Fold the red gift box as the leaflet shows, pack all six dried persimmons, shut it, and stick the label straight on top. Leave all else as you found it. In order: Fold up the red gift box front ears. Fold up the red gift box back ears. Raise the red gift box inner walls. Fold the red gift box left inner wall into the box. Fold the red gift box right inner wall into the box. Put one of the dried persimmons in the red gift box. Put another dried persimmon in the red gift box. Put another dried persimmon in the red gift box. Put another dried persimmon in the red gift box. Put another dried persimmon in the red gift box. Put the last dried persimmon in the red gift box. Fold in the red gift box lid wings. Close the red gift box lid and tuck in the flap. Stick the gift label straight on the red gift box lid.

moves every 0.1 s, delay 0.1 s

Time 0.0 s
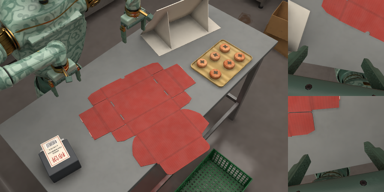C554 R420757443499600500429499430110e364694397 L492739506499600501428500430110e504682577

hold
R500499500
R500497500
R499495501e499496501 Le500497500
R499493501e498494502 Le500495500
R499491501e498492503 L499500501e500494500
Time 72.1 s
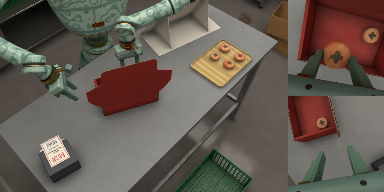C554 R437734418546588510525498403045e352674452 L486751462506598482406500467052e546677500

L450518484
L468535489
L486545495
L496545498
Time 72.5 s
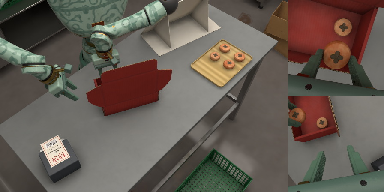C554 R436734418546588510525498403045e352674452 L464758455506598483406500467052e525683490

L501539500
L502532501
L502522500
L502514500500500500510
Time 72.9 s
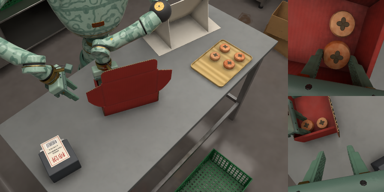C554 R436734418546588510525498403045e352674452 L463775455506598482405500467052e520694493

L502506501500500500509
L501502501
hold
hold
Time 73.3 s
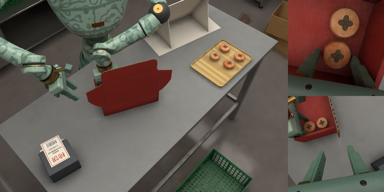C554 R436734418546588510525498403045e352674452 L463779455506598482405500467061e520696494

hold
L500485500
L500468500
L502450501
L507442503
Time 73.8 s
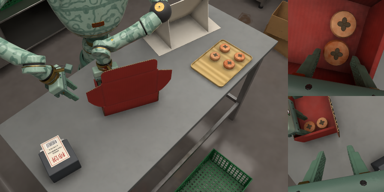C554 R436734418546588510525498403045e352674452 L463772454506598482405499467061e521693493

L528453510
L551473517
L566489522
L570497524
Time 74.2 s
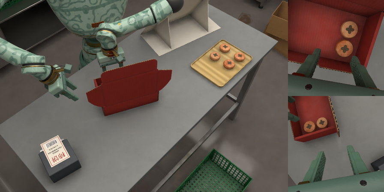C554 R436734418546588510525498403045e352674452 L474754458506598481405499467061e536681494

L571500525
L571500525
L571501526
L571502527501499499512e539489559
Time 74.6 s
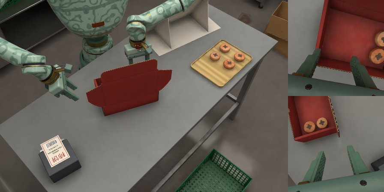C554 R436734418546588510525498403045e352674452 L503753468505598481405499467061e559678513

L570503528501497500500e531488560
L568504529501494500500
L567506532502492500500
L567507534503491501500
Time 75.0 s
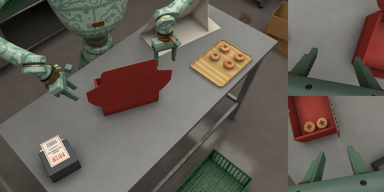C554 R437734418546588510525498403045e352674452 L532754479505598482407499464073e573674539

L567507534503490501500
L566507533502490501500
L565508533502490501500
L565507534502490500500
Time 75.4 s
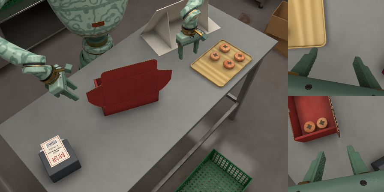C554 R437734418546588510525498403045e352674452 L559758493506599487413498451073e577670561

L563507532502490500500
L557506530502491501500
L545504523502493501500
L533503517502495500500
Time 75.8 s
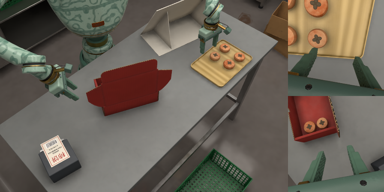C554 R437734418546588510525498403045e352674452 L585761506506599490420499440073e576668573

L517501509501497499500
L506500503
hold
hold
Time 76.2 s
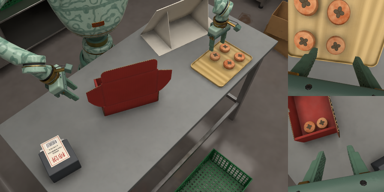C554 R437734418546588510525498403045e352674452 L594762510506599492423500436073e576668574

L499515500
L500530500
L500536500
L500531499500500500496e501510481
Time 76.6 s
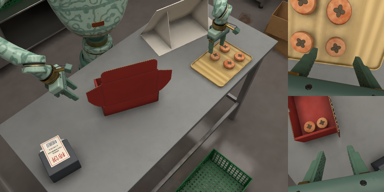C554 R436734418546588510525498403045e352674452 L594768510506599492424500436073e576670571

L499522500
L500512499499500500496
L499506501
L500503501500500500496
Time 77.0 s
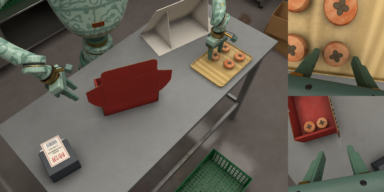C554 R437734418546588510525498403045e352674452 L594778510506600492424500436065e576673565

hold
L500499500500500500496
hold
L500499500500500500496
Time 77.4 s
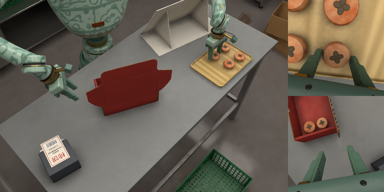C554 R437734418546588510525498403045e352674452 L594779510506600492423500436057e576674565

hold
L500500500500500500496
hold
L500500500500500500496
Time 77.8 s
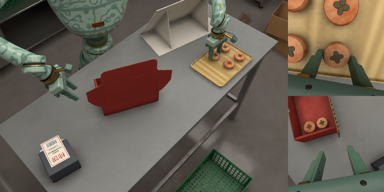C554 R437734418546588510525498403045e352674452 L595779510506600492423500436052e576674565

L500497500
L499485500499500500496
L497472498499500500505
L486462491500502499500
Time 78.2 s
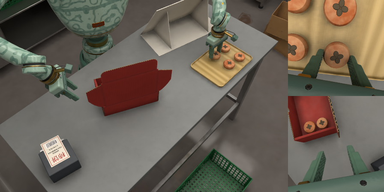C554 R437734418546588510525498403045e352674452 L594775510506599492424499436050e576673566

L473460480500505499500
L459470469499507499500
L450482461498508500500
L445489458498509500500
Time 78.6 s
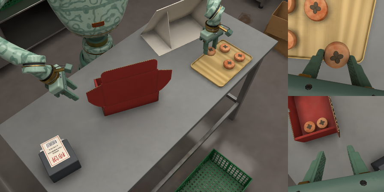C554 R436734418546588510525498403045e352674452 L582761501507599490419500441049e577669569

L444489457498509499500e500503462
L444489458498509499500e498502457
L444488459498509499500
L444489459498509500500
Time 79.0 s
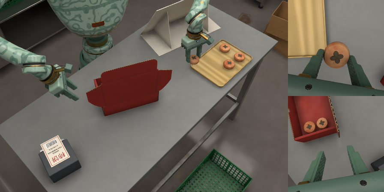C554 R437734418546588510525498403045e352674452 L559757483507599487412499452049e577671554

L444489459498509500500
L443490460498509499500
L442491463498507499500
L439493467498505500500e474501447
